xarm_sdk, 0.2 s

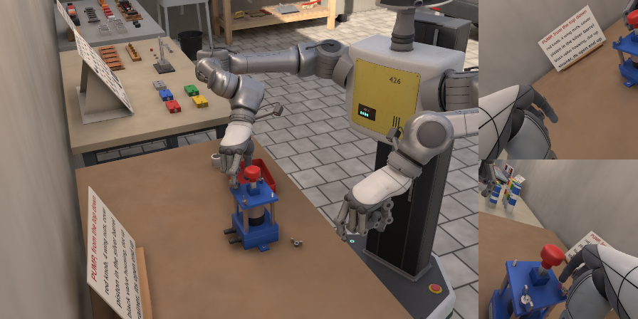R 665 -38 143, 15 21 -97, 89 40 23, 40, tips 13 12 129, 16 90 130, 7 47 80, -11 44 71. L 650 308 174, 0 0 -100, -94 35 0, 41, tips 13 -11 130, 17 -90 131, 7 -47 80, -11 -43 71. Camera 1304 718 785, -55 -66 -51, -75 66 -5
right.set_servo_cartesian([665.3, -37.8, 143.3, 166.9, -7.0, 116.1])
right.set_gripper_position(330)
right.move_thumb(12.7, 11.9, 129.3)
right.move_index(16.2, 89.6, 130.5)
right.move_middle(6.7, 47.1, 80.4)
right.move_ring(-10.7, 43.8, 71.1)
left.set_servo_cartesian([650.2, 308.5, 174.1, -179.9, -0.2, -110.3])
left.set_gripper_position(339)
left.move_thumb(12.5, -11.1, 129.8)
left.move_index(16.5, -90.4, 131.4)
left.move_middle(7.0, -47.0, 79.6)
left.move_ring(-10.7, -43.2, 71.1)

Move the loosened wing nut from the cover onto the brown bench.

right.set_servo_cartesian([680.5, -42.7, 145.9, 171.1, -4.7, 117.7])
right.set_gripper_position(229)
right.move_thumb(14.7, 20.9, 122.3)
right.move_index(16.2, 79.6, 123.5)
right.move_middle(6.8, 47.2, 80.5)
right.move_ring(-10.6, 43.8, 71.2)
left.set_servo_cartesian([650.6, 308.8, 173.7, -179.9, -0.2, -110.3])
left.move_thumb(12.4, -11.0, 129.7)
left.move_index(16.3, -90.1, 130.9)
left.move_middle(7.0, -47.4, 79.1)
left.move_ring(-10.8, -43.6, 70.6)
